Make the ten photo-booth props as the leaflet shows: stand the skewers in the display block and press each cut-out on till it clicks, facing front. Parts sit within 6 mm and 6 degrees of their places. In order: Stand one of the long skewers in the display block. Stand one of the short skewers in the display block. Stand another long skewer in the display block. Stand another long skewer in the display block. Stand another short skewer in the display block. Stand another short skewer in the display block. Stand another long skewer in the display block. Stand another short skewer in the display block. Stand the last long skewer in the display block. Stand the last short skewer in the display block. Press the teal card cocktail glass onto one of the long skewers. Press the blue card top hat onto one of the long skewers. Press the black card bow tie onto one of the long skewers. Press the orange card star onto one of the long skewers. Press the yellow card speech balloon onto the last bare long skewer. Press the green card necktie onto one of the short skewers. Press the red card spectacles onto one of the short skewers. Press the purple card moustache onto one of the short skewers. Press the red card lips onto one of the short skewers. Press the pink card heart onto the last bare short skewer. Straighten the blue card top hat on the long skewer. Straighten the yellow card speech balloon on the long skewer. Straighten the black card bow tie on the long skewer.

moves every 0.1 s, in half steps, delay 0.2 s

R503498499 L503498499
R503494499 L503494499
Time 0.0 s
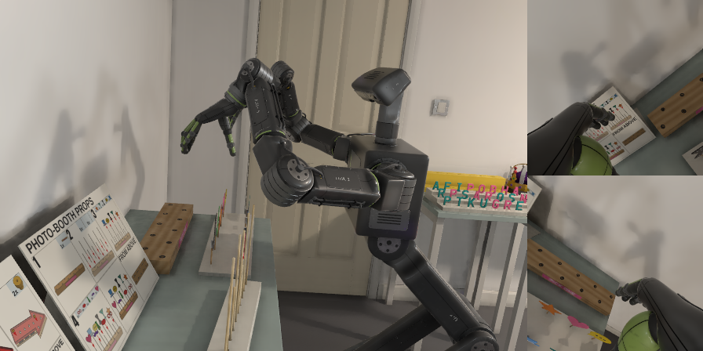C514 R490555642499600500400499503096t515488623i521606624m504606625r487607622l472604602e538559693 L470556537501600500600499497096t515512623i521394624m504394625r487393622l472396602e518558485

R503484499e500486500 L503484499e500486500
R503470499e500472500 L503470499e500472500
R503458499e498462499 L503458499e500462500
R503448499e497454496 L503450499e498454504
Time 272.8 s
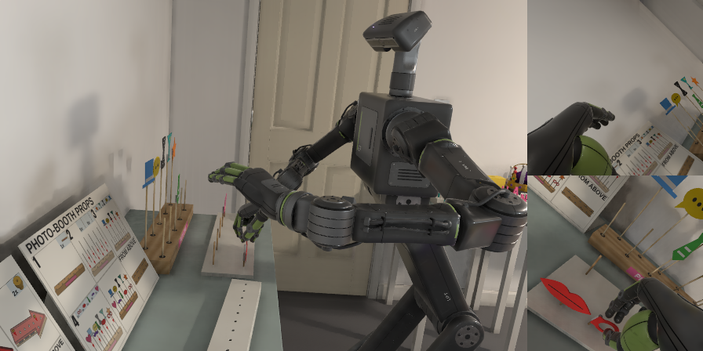C514 R498631585494600499400494496011t515534624i524559626m506560625r490541566l479539560e544585662 L492563454443562554545579458096t515512623i521394624m504394625r487393622l472396602e601554433

Rt500504500i500495500m500495500
Rt500504500m500495500
Rt500499500i499499499m500495500
Rt500504498i499495498m500500499
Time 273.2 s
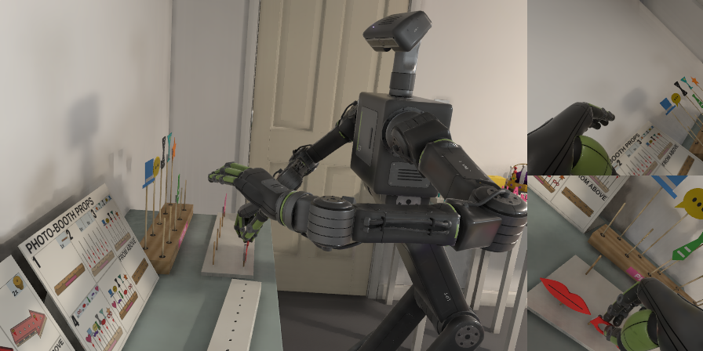C514 R498631585494600499400494496002t515538625i524553626m506555625r490541566l479539560e544585662 L492563454443562554545579458096t515512623i521394624m504394625r487393622l472396602e601554433

Rt501511496i498492497m500498498r500500498l500501498
Rt502517493i498490496m500496496r500500497l501500497
Rt502516494i497490496m500494497l501500497
Rr500500497l501500497
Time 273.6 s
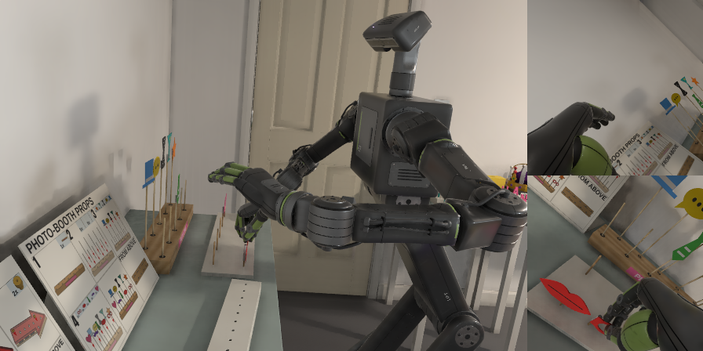C514 R498631585494600499400494496000t515539624i524552626m506553624r490541566l479539559e544585662 L492563454443562554545579458096t515512623i521394624m504394625r487393622l472396602e601554433

R504488502m499494497r500500497
R502472501l500500498
R496450507r500500497l500500498
R490432515
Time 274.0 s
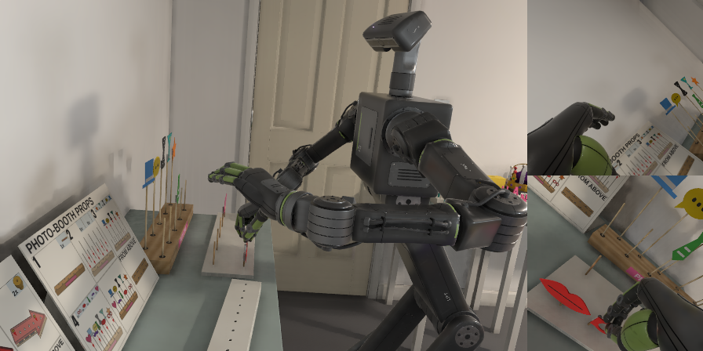C514 R498631585494600499400494496000t515541623i524552626m506552624r490540561l479539555e544585662 L492563454443562554545579458096t515512623i521394624m504394625r487393622l472396602e601554433

R478428532500502500500r500501497l500501498
R465430549e486452534
R454438564500502500500e495444543
R448444572499504502500r499501498l500501499e505446546
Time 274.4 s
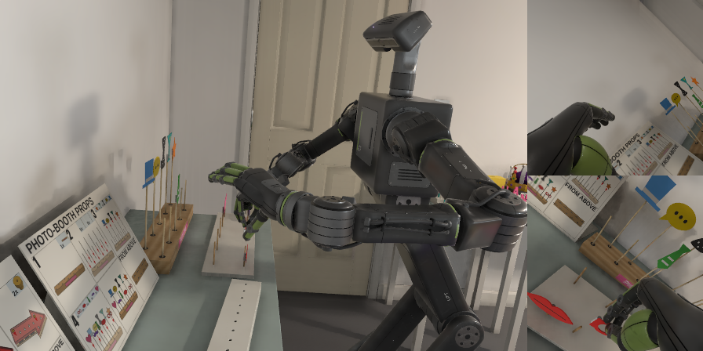C514 R495618588494600499400494496000t515540624i524551626m506552624r491541559l479540553e541580665 L492563453443562554545579458096t515512623i521394624m504394625r487393622l472396602e601554433

R446450575
R446456575500502500500
R443460576502504501500
R442462578
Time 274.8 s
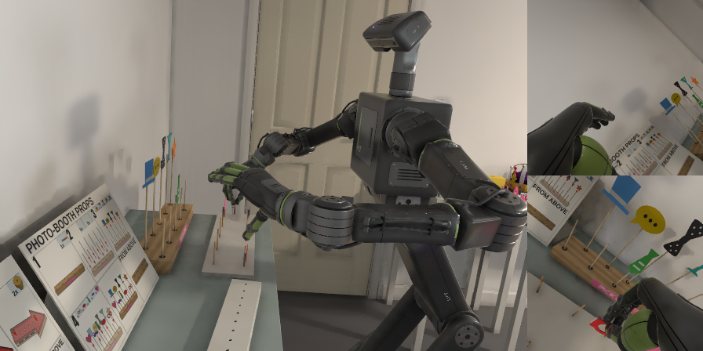C514 R484606603493600499400493498000t515540623i524551626m506552624r490542556l478541552e542568675 L492563454443562554545579458096t515512623i521394624m504394625r487393622l472396602e601554433

R441464580499502502500
R444466579499504502500
R443468581
R443470581499502502500
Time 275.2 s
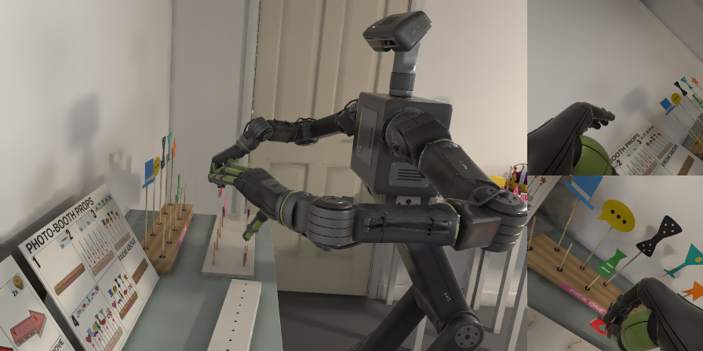C514 R472598617493600500400493500000t515540623i524551626m506552624r490542556l478541551e545560681 L492563454443562554545579458096t515512623i521394624m504394625r487393622l472396602e601554433

R440470581499504502500
R441472580e494478503
R441472580501502503500
R443474581501504503500
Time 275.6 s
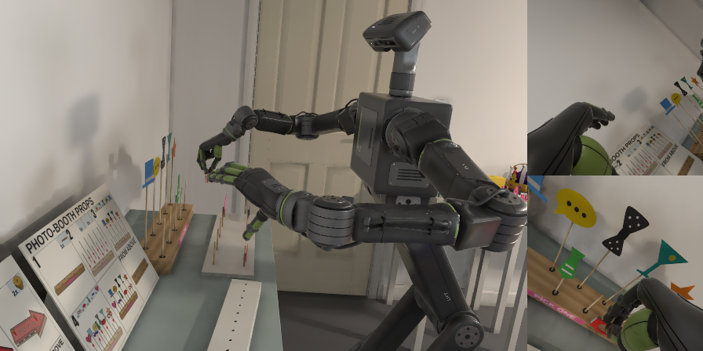C514 R458591637493600500400493503000t515540623i524551625m506552624r490542556l478541551e546555684 L492563454443562554545579458096t515512623i521394624m504394625r487393622l472396602e601554433

R446476575
R451478569501502503500
R461482556
R472488539
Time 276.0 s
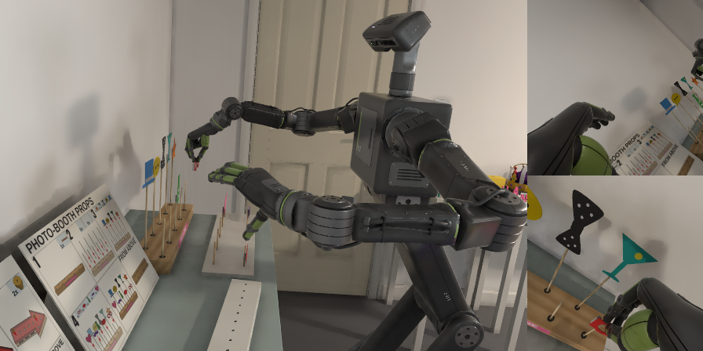C514 R444586654492600500400492505000t515540623i524551625m506552624r490542556l478541551e543552682 L492563454443562554545579458096t515512623i521394624m504394625r487393622l472396602e601554433

R485492524500502500500
hold
hold
hold
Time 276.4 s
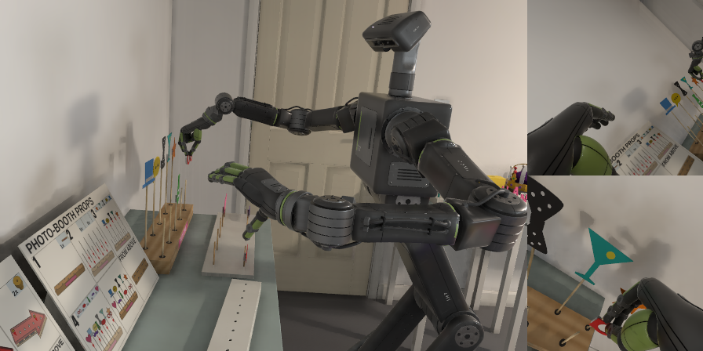C514 R437583663492600500400492506000t515540623i524551625m506552624r490542556l478541551e539551680 L492563454443562554545579458096t515512623i521394624m504394625r487393622l472396602e601554433

R502500501
R502508501
R503522499499496502500
R505534498499494502500
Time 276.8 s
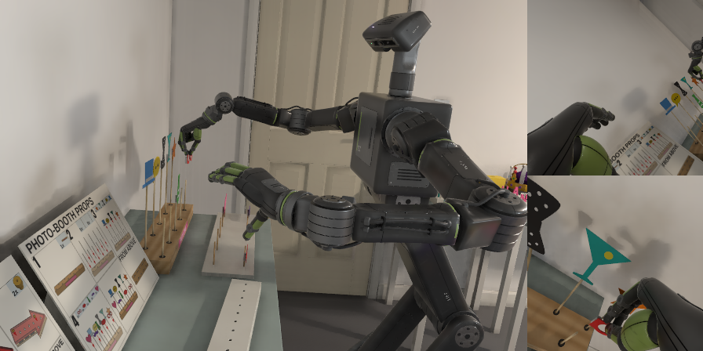C514 R437583663492600500401492506000t515540623i524551625m506552624r490542556l478541551e539551680 L492563454443562554545579458096t515512623i521394624m504394625r487393622l472396602e601554433

R504540500497494501500
R504538500
R503532499500498500500
R502520501
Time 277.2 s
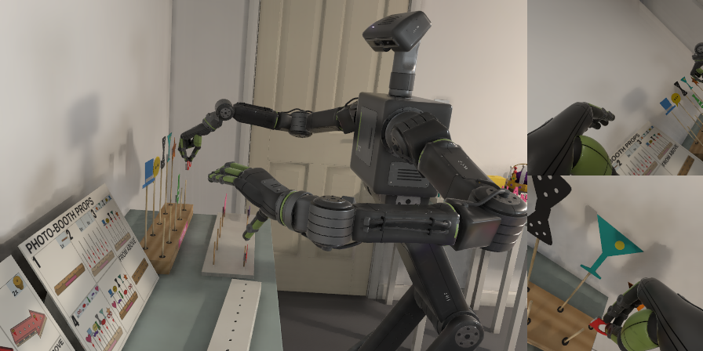C514 R438590663491600499400491503000t515540623i524551625m506553624r490542556l478541551e540554680 L492563454443562554545579458096t515512623i521394624m504394625r487393622l472396602e601554433

hold
hold
Rt501514495r500501499l500501499
hold
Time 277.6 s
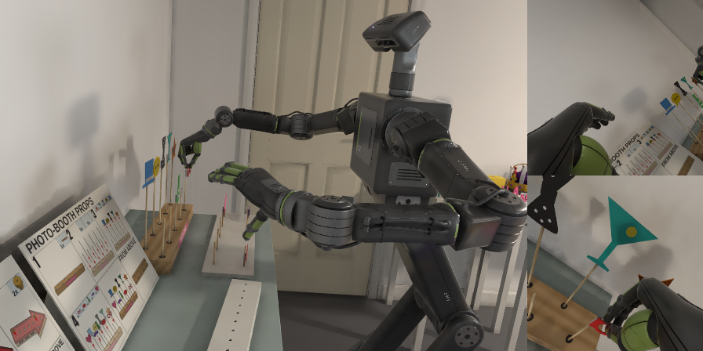C514 R438595663491600499400491502000t515540623i524551625m506553624r490542556l478541551e541555680 L492563454443562554545579458096t515512623i521394624m504394625r487393622l472396602e601554433

R503502499
R503508499
R503512499
R502512501
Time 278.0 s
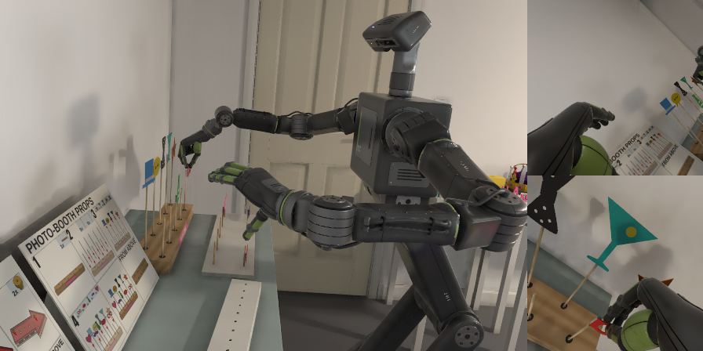C514 R438595663491600499400491502000t514540624i524551625m506552624r490543555l478542551e541555680 L492563454443562554545579458096t515512623i521394624m504394625r487393622l472396602e601554433

R502514501
R502514501
R502510501
hold
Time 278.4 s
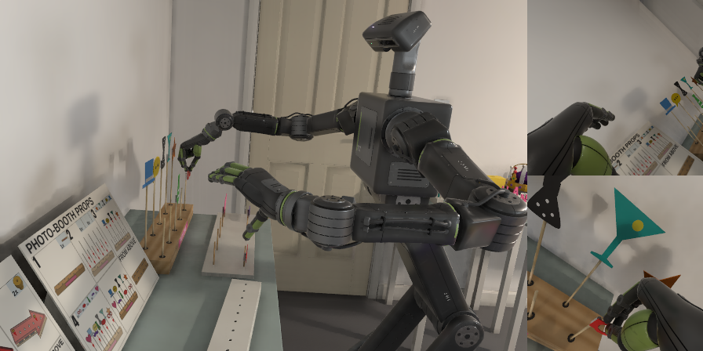C514 R438598662491600499400491502000t514540624i524551625m506552624r490543555l478542550e541557680 L492563454443562554545579458096t515512623i521394624m504394625r487393622l472396602e601554433

hold
hold
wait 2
R503498499
hold
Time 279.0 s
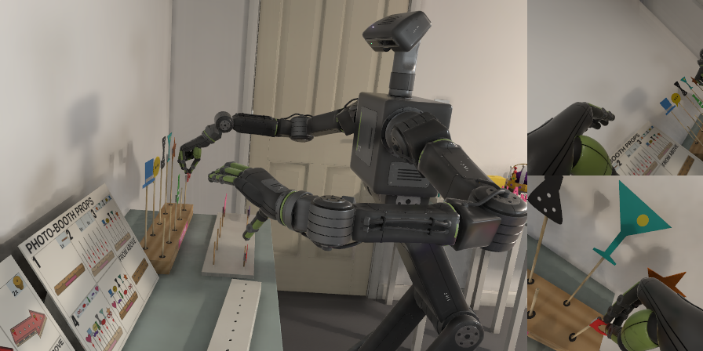C514 R438600662491600499400491502000t514540624i524551625m506552624r490543555l478542550e541557679 L492563454443562554545579458096t515512623i521394624m504394625r487393622l472396602e601554433

hold
hold
R502500501
R501506503
R501510503
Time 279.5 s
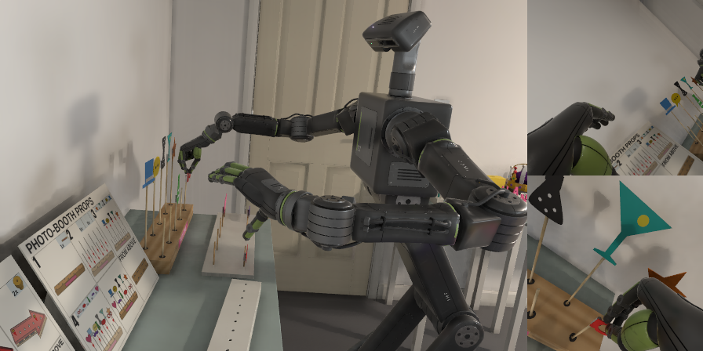C514 R438600662491600499400491502000t514540624i524551625m506552624r490543555l478542550e541557679 L492563454443562554545579458096t515512623i521394624m504394625r487393622l472396602e601554433

R503510504
R503508504
R501508503
R501510503
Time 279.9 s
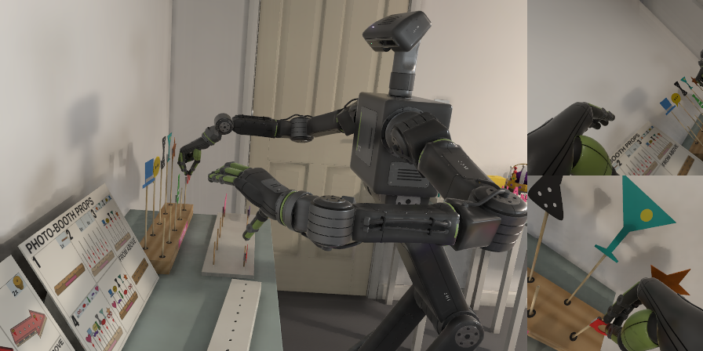C514 R438602662491600499400491502000t514540624i524551625m506552624r490543555l478542550e541558679 L492563454443562554545579458096t515512623i521394624m504394625r487393622l472396602e601554433

hold
Rt503514495
R502502501
hold
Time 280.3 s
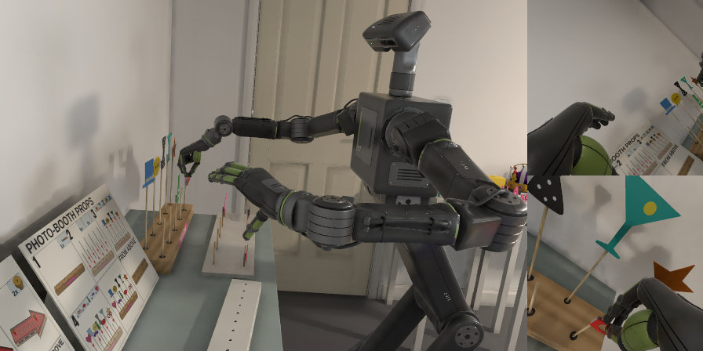C514 R437604663491600499400491502000t514540624i524551625m506552624r490543555l478542550e541559679 L492563454443562554545579458096t515512623i521394624m504394625r487393622l472396602e601554433

hold
R500500500502500496500
R499498502504500493500
R499496502504500493500
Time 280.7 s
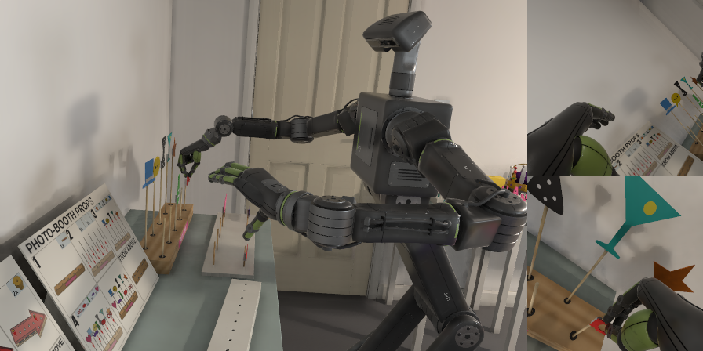C514 R437604663491600499400491502000t515540624i524551625m506552624r490543555l478542550e541559679 L492563454443562554545579458096t515512623i521394624m504394625r487393622l472396602e601554433

hold
R502500501
R502502501
hold
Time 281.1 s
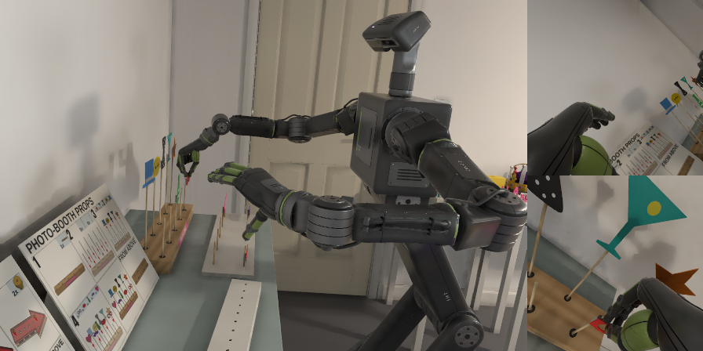C514 R437604663495600501400495502000t515540624i524551625m506552624r490543555l478542550e539558677 L492563454443562554545579458096t515512623i521394624m504394625r487393622l472396602e601554433

R502502501
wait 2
Rt501510497i499495498m500496498
Rt500502500i500499500m500499500
Rt500499500i500502500m500502500
Rt500497500i500504500m500504500
Rt500494500i500508500m500507500r500500501l500500501
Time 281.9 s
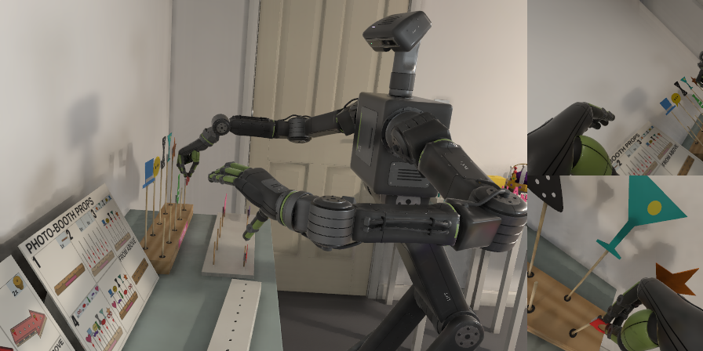C514 R437604663495600501400495502000t514539624i524551626m506553624r490543555l478542550e539558677 L492563454443562554545579458096t515512623i521394624m504394625r487393622l472396602e601554433

Rt501491500i500511500m500509501r500499504l500498504
Rt501494500i500508500m500506501r500497505l500499503
Rr500498506l501499504
Rr500499503
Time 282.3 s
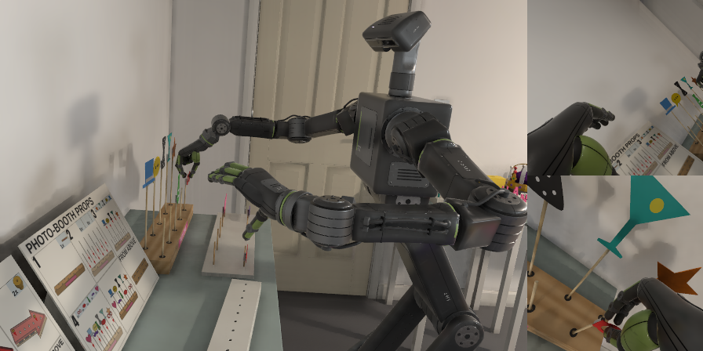C514 R437605663495600501400495502011t514534624i524559626m506560624r490542557l478542552e539558677 L492563454443562554545579458096t515512623i521394624m504394625r487393622l472396602e601554433

Rr500500502l501498504
R502492501r500500502
R502478501r500500502l501499503
R506464501r500500502l500500502e502482508
